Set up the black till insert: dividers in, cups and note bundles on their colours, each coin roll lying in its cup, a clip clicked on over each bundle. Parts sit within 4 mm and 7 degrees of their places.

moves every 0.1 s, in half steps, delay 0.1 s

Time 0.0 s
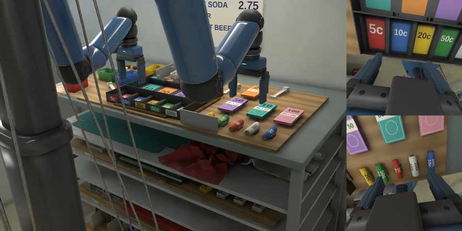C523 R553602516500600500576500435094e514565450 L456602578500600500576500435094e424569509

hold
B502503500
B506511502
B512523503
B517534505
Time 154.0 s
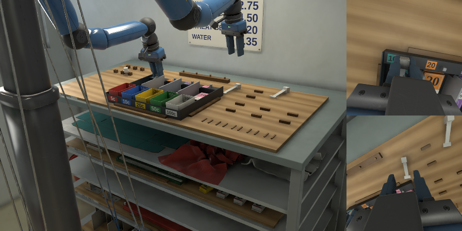C523 R559589609512599508560500420040e507539539 L478618639513597518580500440028e410557575

hold
hold
L500486500
L501454506
L497432510499504502500
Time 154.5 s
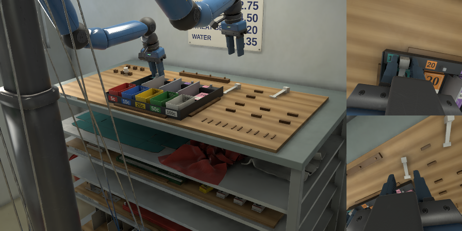C523 R559589609512599508560500420040e507539539 L478616639513597518580500440030e410557575

L488436519499510502500
L481456521500520503510
L484476518500530503500
L485486516500536503500
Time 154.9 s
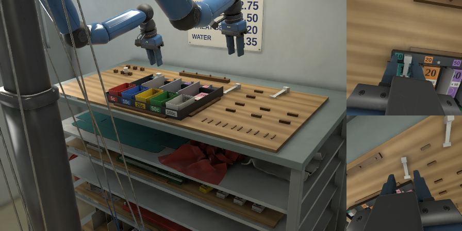C523 R559589609511599508560500420040e507539539 L476604643514598517575501434030e411556577

L481490521501538506500
L480490523501538506500
L477490523502536504500
L476490525502536504500
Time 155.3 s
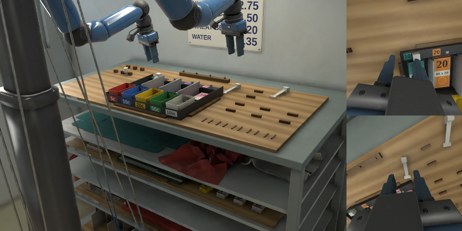C523 R559589609512599508560500420040e507539539 L472601647515598513553503415040e410555580

L475490526502538504500
L475490526501538506500
L475490526501538506500
L476490525502538504500
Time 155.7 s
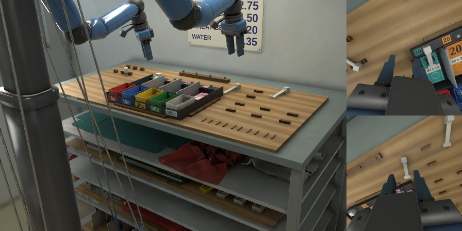C523 R559589609512599508560500420040e507539539 L466599654515598510523506403040e410553585

L476490525502536504500
L476490525502536504500
L476490525501538506500
L475490526501538506500
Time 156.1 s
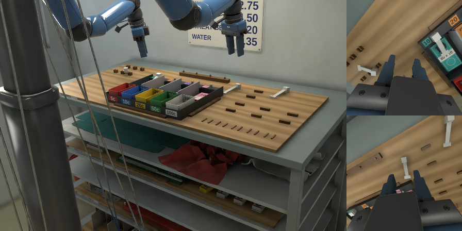C523 R559589609512599508560500420040e507539539 L461597659515599507498507400040e409552589

L475488526502538504500
L475490523502538504500
L476490525502536504500
L475490526501536506500
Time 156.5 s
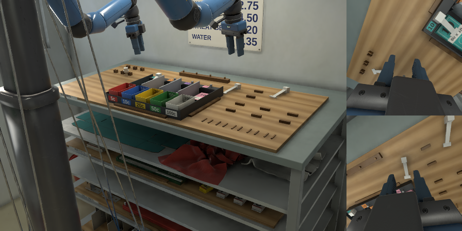C523 R559589609512599508560500420040e507539539 L456595664513599504469508405040e409550594

L475490526501538506500
L475490526502538504500
L475488526502538504500
L475488526502538504500
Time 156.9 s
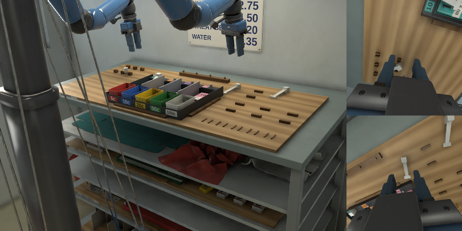C523 R559589609512599508560500420040e507539539 L450592671510600501440507420040e409546600

L476490525502536504500
L473490525501536506500
L475490526501538506500
L475490526502538504500
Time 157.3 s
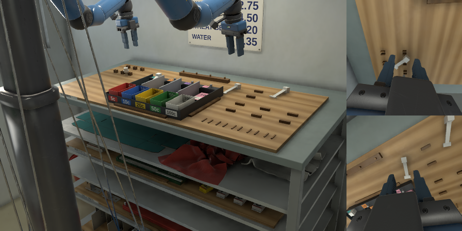C523 R559589609512599508560500420040e507539539 L445590676507600500422505438040e409544604

L475490526502538504500
L475488526502536504500
L476490525501536506500
L477490523502532504500
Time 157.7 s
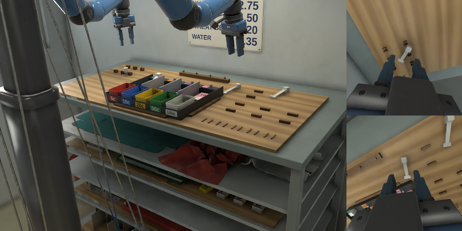C523 R559589609512599508560500420040e507539539 L439588682503600499407503463040e408540609

L483494515500522503500
L491496508502512501500
L496496505502508501500
L496496505502508501500
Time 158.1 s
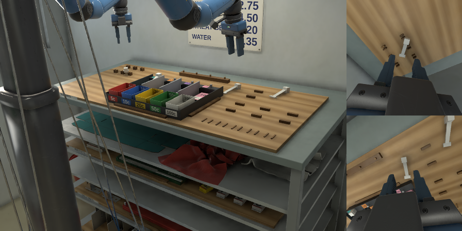C523 R559589609512599508560500420040e507539539 L436587686501600500402501480040e408538612

L495498504500508500500
L495498504500506500500
hold
hold
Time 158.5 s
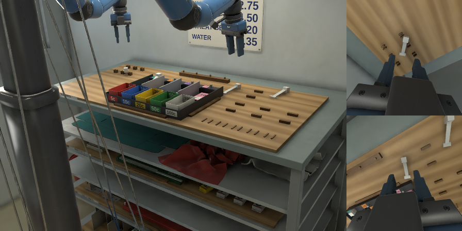C523 R559589609512599508560500420040e507539539 L435587687500600500401500486040e407537612

hold
R500502500 L500502500
R500512500e500514500 L500512500e502512501
R500528500e500532500 L500528500e502530501
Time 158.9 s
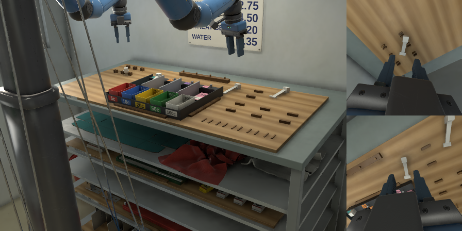C523 R559591609512599508560500420040e507540539 L435588687500600500401500486040e407538612

R500542500e500542500 L500544500e500542500
R500550500e500542500 L500550500e500542500
R500548500e500540500 L500548500e500540500
R500540500e500540500 L500540500e500538500
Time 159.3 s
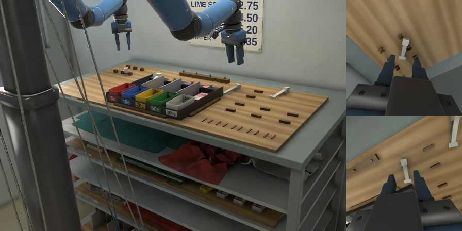C523 R559600609511599508560500420040e507546539 L435597687500600500401500486040e407545612

R500538500e500540500 L500538497e500540500
R500538497e500540500 L500536497e500540500
R500528497e500540500 L500528500e502538501
R500512500e500528500 L500514500e500526503
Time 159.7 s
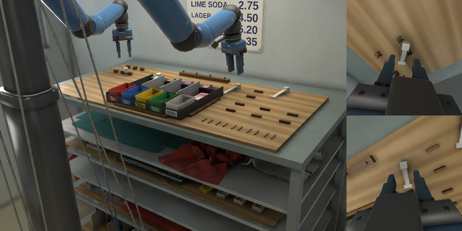C523 R559609609512599508560500420040e507558539 L435606687500600500401500486040e407556612

hold
hold
hold
hold
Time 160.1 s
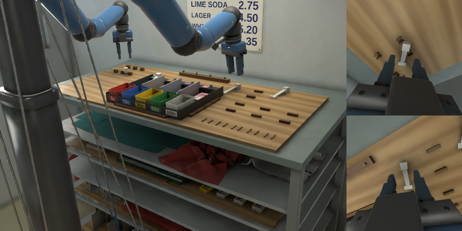C523 R559609609512599508560500420040e507559539 L435606687500600500401500486040e407557612

R500518497 L497516498
R501536498 L498534496499500502500
R500538500 L498538496
R500528500 L498528496
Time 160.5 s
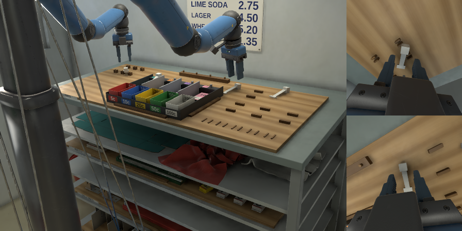C523 R559614609511599508560500420040e507559539 L434611686500600499401500486040e407558612

R498516499 L498516496
L498504499
hold
hold
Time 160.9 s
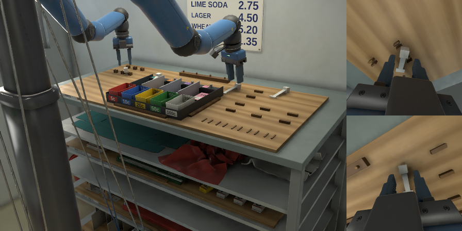C523 R559617609512599508560500420040e507559538 L434614686500600499401499486040e407558611

R505512504499500504500
R511526508497502508500
R511532508496502505500
R506530505
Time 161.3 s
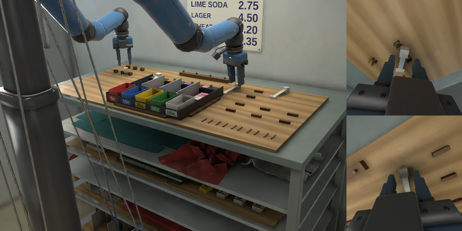C523 R560621610508599506559500419040e509556541 L434614686500600499401500486040e407558611

R503518502
hold
hold
hold
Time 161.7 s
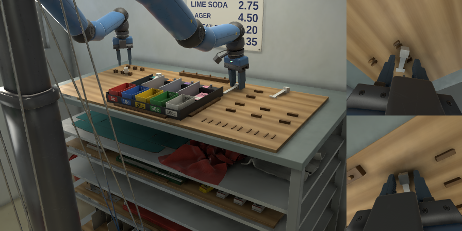C523 R561624611508599506559500419040e511553543 L434614686500600499401500486040e407558611

R500500500500500500460
hold
hold
hold
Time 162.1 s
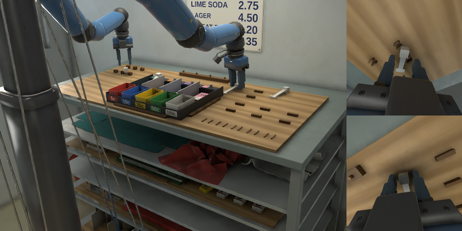C523 R561624611508599506559500419023e511553543 L434614686500600499401500486040e407558611

hold
hold
R498494499 L500502497
R500472500 L502510491502500501500
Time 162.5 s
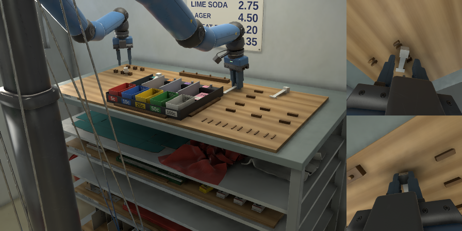C523 R561624611508599506559500419019e511554542 L434614686500600499401500486040e407558611

R497444500 L504520485503498500500
R483422499500498500500 L504524485
R464418498501496498500 L502522487
R437440500505490494500 L500512493
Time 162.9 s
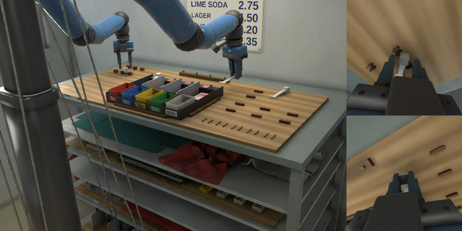C523 R557609611509599507560500420019e507557540 L435619683500600501401500485040e407561608

R413470502510482490500
R402488500511480488500
R399492501511480488500
R396494501511480488500
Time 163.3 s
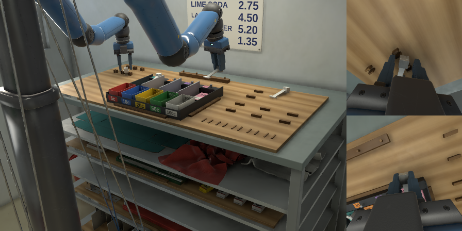C523 R540604611515598515569501428019e497566534 L435620683500600501401500485040e407561608

R399496501510482490500
R412502501509482492500
R429512501509484492500
R454530500
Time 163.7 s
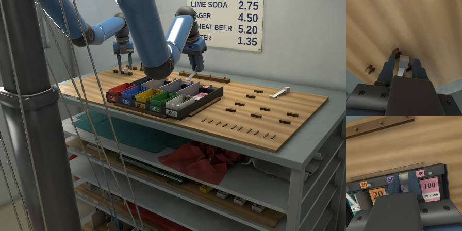C523 R517605611520594526580500439019e483575524 L435620683500600501401500485040e407561608

R477542500
R492530501
hold
R500500500
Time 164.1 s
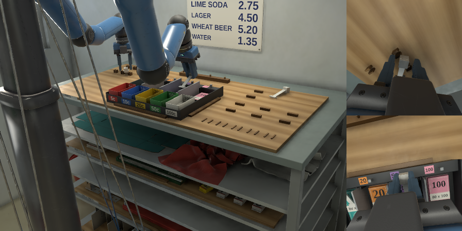C523 R514611612520594527580500440019e481576521 L435620683500600501401500485040e407561608

hold
hold
R500504500
R500508500
R500510500500498500500
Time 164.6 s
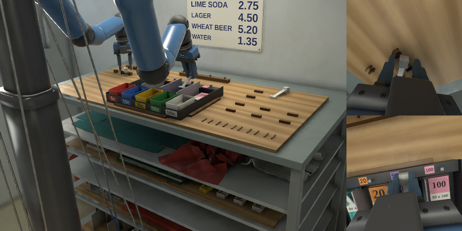C523 R514611612520594527580500440019e481576521 L435620683500600501401500485040e407561608

R499510502
R500510500
R498510499
R498512499
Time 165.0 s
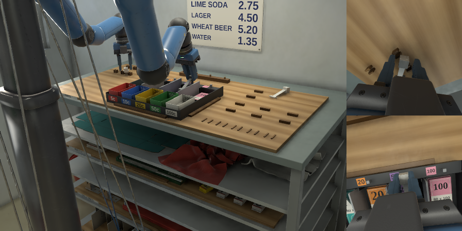C523 R514613612520594527580500441019e481576521 L435620683500600501401500485040e407561608

R500512500
R500510500
R500510500
R498510499
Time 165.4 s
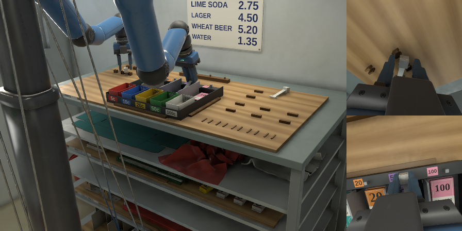C523 R514616612520594527580500441019e481576520 L435620683500600501401500485040e407561608

R498510499
R501514498
R501518498
R500522497
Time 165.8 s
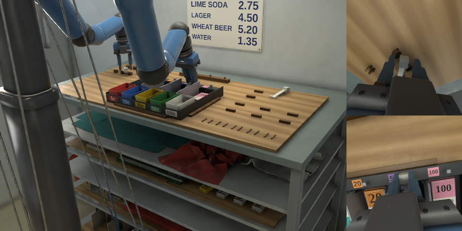C523 R514617612520594527580500441019e481576521 L435619683500600501401500485040e407561608

R500526497501500498500
R500532497
R500536497
R500540497
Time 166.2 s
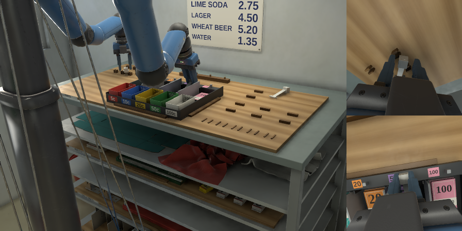C523 R514617612521593529580500440019e481577520 L435619682500600501401500485040e407561608

R500544497
R500548497
R504504505499500502500
hold
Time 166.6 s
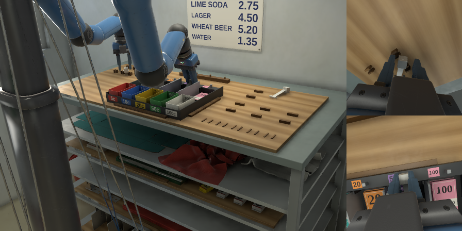C523 R514617612522593530580500440019e481577519 L434619682500600501401500485040e407561608

hold
hold
L500500500
hold
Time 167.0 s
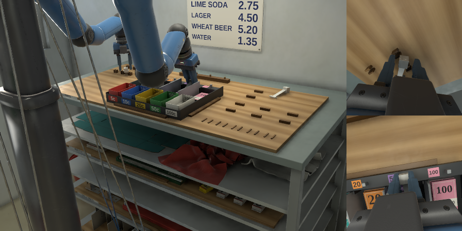C523 R514617612522593530580500440019e481577519 L435619682500600501401500485040e407561608

hold
R504498505
R504494505
R504492505
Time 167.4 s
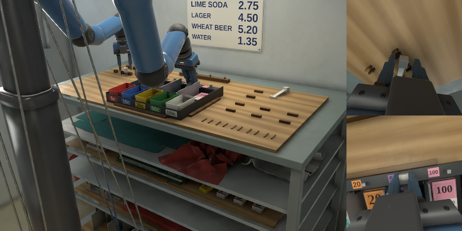C523 R514617612522593530580500440019e480577519 L435620683500600501401500485040e407561608

hold
hold
R500500500
hold
hold
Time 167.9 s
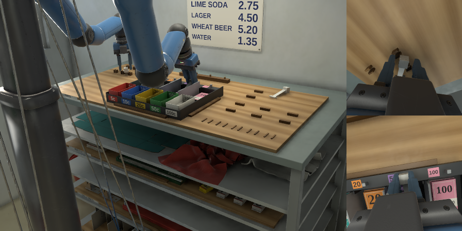C523 R514617612522593530580500440019e480577519 L435620683500600501401500485040e407561608

hold
R500500500500500500511 L500500500500500500460
hold
hold
hold
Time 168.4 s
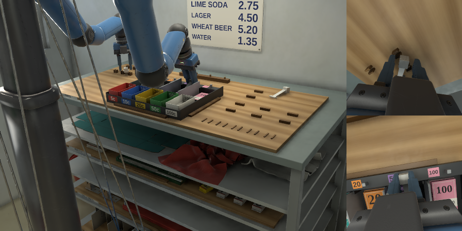C523 R514617612522593530580500440030e480577519 L435620683500600501401500485027e407561608

hold
hold
R502486501 L498488499
R503458502 L501462498
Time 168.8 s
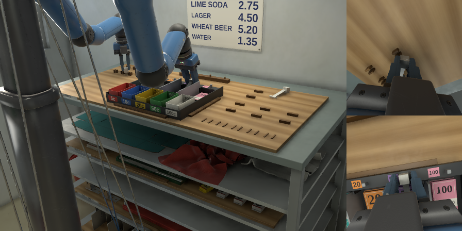C523 R514617612522593529580500440030e481577519 L435620683500600501401500485019e407561608

R514438501 L506436495
R543440493500502500500 L518418483
R572456485499506502510 L523424477500494500500
R591480479499506502500 L521456479500478500500
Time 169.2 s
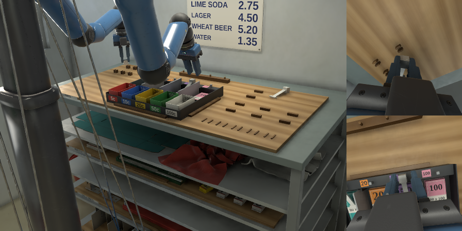C523 R521605611522593529580500440030e485575522 L437605681500600501401500484019e408561607

R601498476497506500500 L521484483497466500500
R601502476498506499500 L521496483497464500500
R600502478500506500500 L524498478500464500500
R600502478500506500500 L527500471500464500500
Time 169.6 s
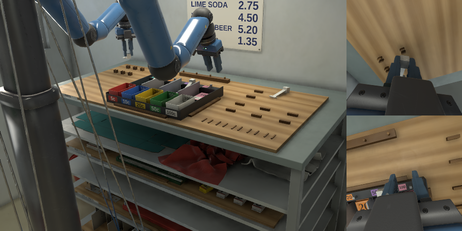C523 R540604607523593527577500436040e491574523 L441601677500600500407500464019e410562606

R599502475500506500500 L530498467500464500500
R599502475500506500500 L534498468500464500500
R601502476498506499500 L533500470500462500500
R600502478498508499500 L533500470500462500500
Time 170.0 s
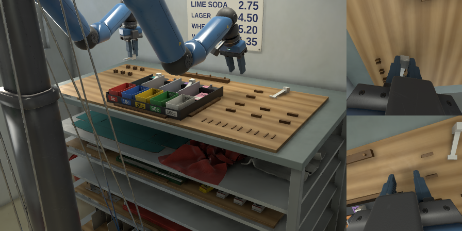C523 R562605602523594526574501433040e501570525 L448601670499600501420500440019e412564602

R600500478500508500500 L531500469500464500500
R600500478500506500500 L531500469498464499500
R598502477500506500500 L531500469498464499500
R595506477500506500500 L533500467500464500500
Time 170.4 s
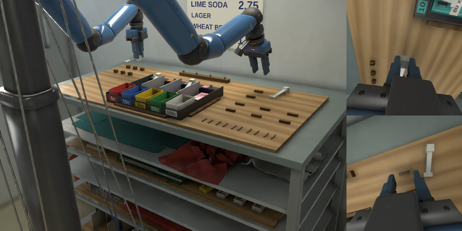C523 R585605597524594524571500429040e514562528 L455601664500600500441500420019e415565598

R584514479498506499500 L534500468500464500500
R555530487 L533500470500464500500
R526536495 L533500470500464500500
R507522498 L531500469500464500500
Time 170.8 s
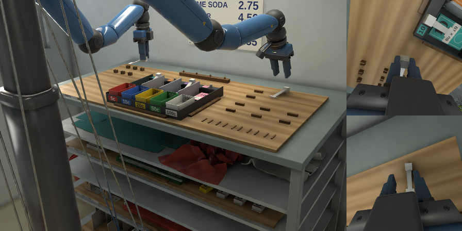C523 R603611593525594523568500427040e526552530 L464601656499600500468500405019e418566594

L530498470498464499500
L531498469498462499500
L533500467500462500500
L533500467500464500500
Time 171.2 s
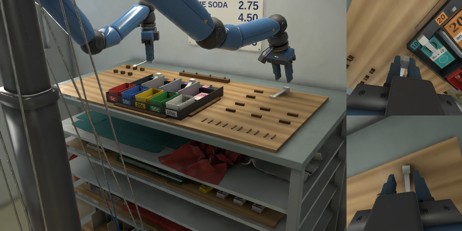C523 R603612593525594523568500427040e526552530 L470601650500600500493500400019e420566592

L531500469500464500500
L531500469500464500500
L531500469500464500500
L533498470500464500500
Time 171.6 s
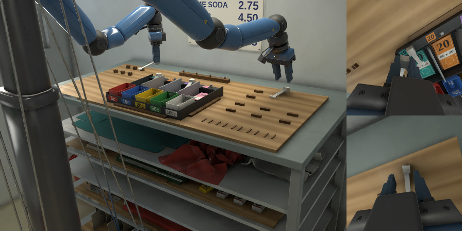C523 R603612593525594523568500427040e526552530 L477601643499600500520500402019e423567589

L533498470498464499500
L533500467500464497500
L533500467501462498500
L533500470500462500500
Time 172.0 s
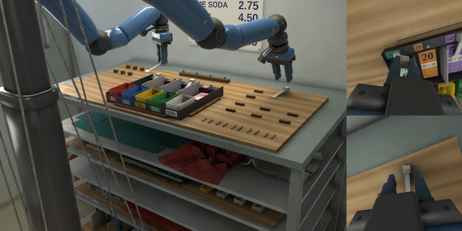C523 R603612593525594523568500427040e526552530 L485601635500600500550500413019e427566586

L531500473500464500500
L525500477500464500500
L520502480500466500500
L519508482498472499500
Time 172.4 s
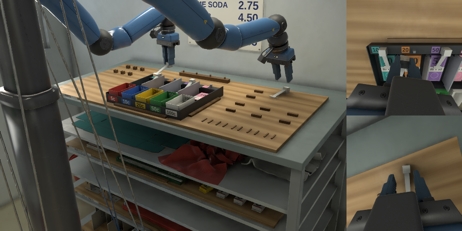C523 R603612593525594523568500427040e526552530 L491602630500600500570500428019e429565584

L517520481498482499500
L515536484500492500500
L511540488
L505522494
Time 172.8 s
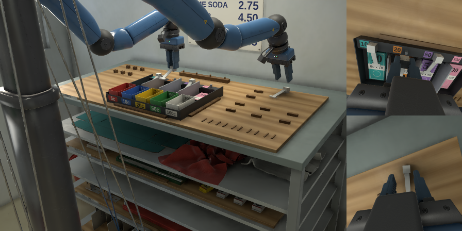C523 R603612593525594523568500427040e526552530 L495606626500600500580500440019e430565583

hold
hold
hold
hold
L500500500
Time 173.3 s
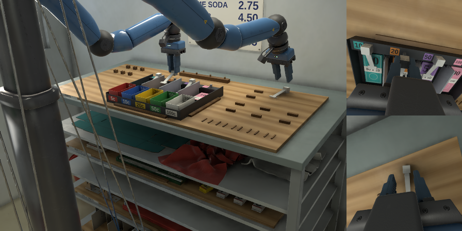C523 R603612593525594523568500427040e526552530 L496609625500600500580500440019e430566582

L502506501500498500500
L502510501
L500510500501498498500
L500510500
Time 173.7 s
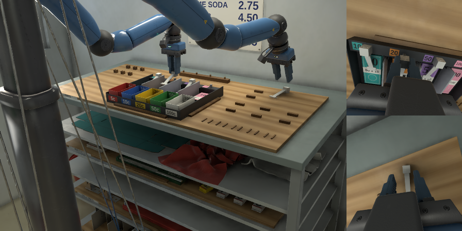C523 R603612593525594523568500427040e526552530 L496611625500600500580500440019e430566582

L500510500
L500510500
L500510500
L500510500
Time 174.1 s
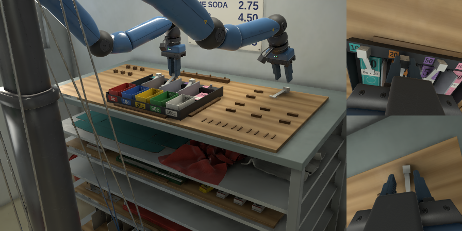C523 R603612593525594523568500427040e526552530 L496613626501600500581500441019e430566582

L499512502
L499512502
L500510500
L500510500
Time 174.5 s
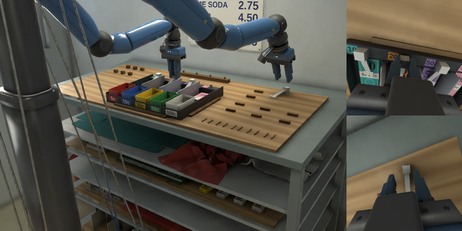C523 R603612592525594523568500427040e526552530 L496616626501600500581500441019e429566582

L500512500
L500516500
L499522502
L499526502
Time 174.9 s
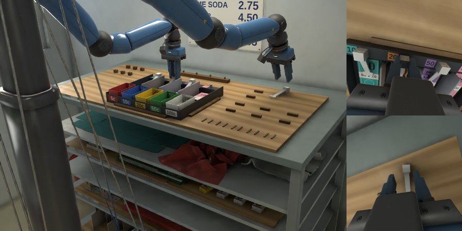C523 R603612592526594523568500427040e526552530 L496616625501600500580499441019e430566582

L499532502
L499536502
L499542502
L499544502
